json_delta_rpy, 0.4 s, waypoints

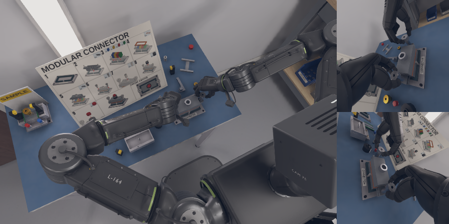R 402 -71 943, 0 -1 -100, 72 69 -1, 20, tips 12 23 104, 20 55 105, 5 57 105, -9 36 47, -18 35 43. L 406 61 942, 0 1 -100, -69 72 0, 20, tips 13 -22 104, 20 -55 105, 5 -54 105, -9 -36 47, -18 -35 43. Base. Camera 151 245 1711, 30 -19 -94, -44 -90 4

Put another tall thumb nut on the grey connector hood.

{"right": {"position": {"x": -0.2, "y": -0.7, "z": 0.1}, "rotation": {"roll": 0.0, "pitch": 0.0, "yaw": -0.1}, "grip": 0.34, "thumb": {"thumb_x": 0.0, "thumb_y": -3.5, "thumb_z": 0.0}, "index": {"index_x": -0.5, "index_y": 3.1, "index_z": 0.1}, "middle": {"middle_x": 0.0, "middle_y": 2.9, "middle_z": 0.1}, "ring": {"ring_x": 0.3, "ring_y": -0.2, "ring_z": -0.2}, "little": {"little_x": 0.5, "little_y": -0.8, "little_z": 0.6}}, "left": {"position": {"x": 0.1, "y": 0.3, "z": 0.5}, "rotation": {"roll": 0.0, "pitch": 0.1, "yaw": -0.1}, "grip": 0.36, "thumb": {"thumb_x": -0.1, "thumb_y": 3.5, "thumb_z": 0.0}, "index": {"index_x": 0.0, "index_y": -4.6, "index_z": 0.2}, "middle": {"middle_x": 0.0, "middle_y": -6.0, "middle_z": 0.0}, "ring": {"ring_x": -0.2, "ring_y": -0.2, "ring_z": -0.3}, "little": {"little_x": 0.4, "little_y": 0.0, "little_z": 0.1}}, "base": {"forward": 0.1, "left": -0.1, "turn_left": 0.0}}
